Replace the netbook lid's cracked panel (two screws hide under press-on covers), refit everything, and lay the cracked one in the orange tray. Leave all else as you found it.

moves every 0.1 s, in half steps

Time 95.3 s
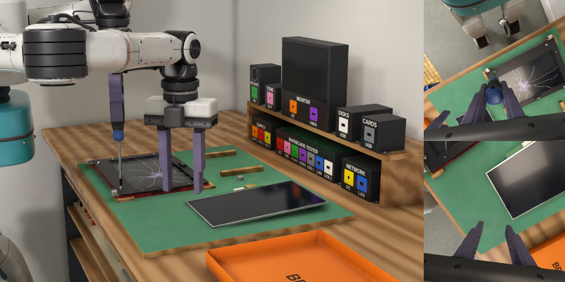C515 R487601544500600500596500471050e448528480 L450577592500600500505500600031e437522665

L499502498502606499500e500496494
L502508499500564500500e497484503
L501514502500514500500e497486505
L501510502500454500500e497488505
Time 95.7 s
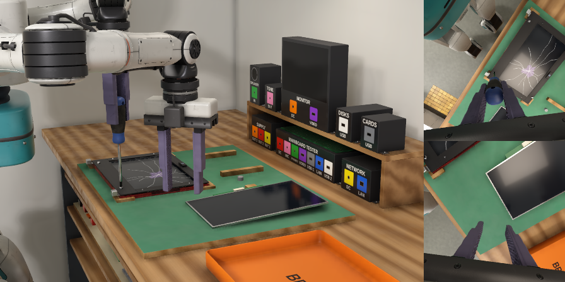C515 R486601544500600500596500471050e448528480 L450579592500600500537500593031e437521665

L500506500500408500500
L500506500500390500500
L500506500500386500500
L498506501500386500500
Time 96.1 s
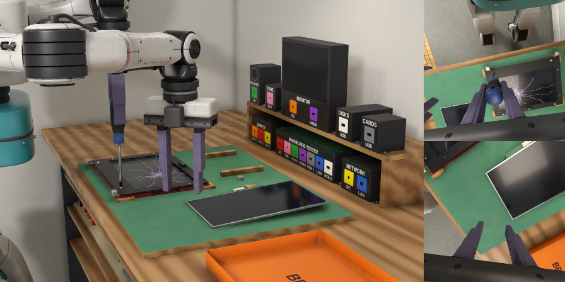C515 R486601544500600500596500471050e448528480 L450579592500600500457500590031e436517665

L498506501500386500500
L498506501500384500500
L498506501500384500500
L500506500500384500500
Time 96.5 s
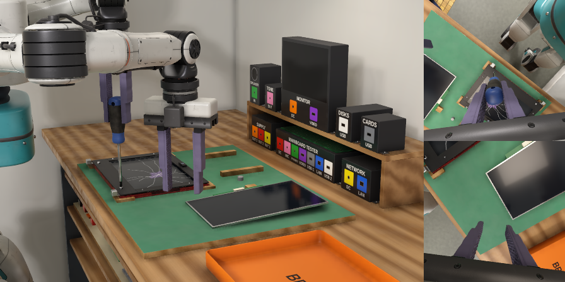C515 R486601544500600500596500471050e448528480 L449579592500600500403500525031e435514666

L500506500500386500500
L500506500502386499500
L498506501502384499500e490470498
L498506501502384499500
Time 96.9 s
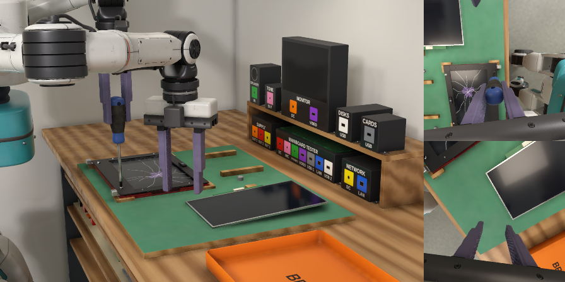C515 R486601544500600500596500471050e448528480 L449579592500600500418500442031e434508665

L500506500502386499500
L500506500500386500500
L500506500500384500500
L499506498502384499500
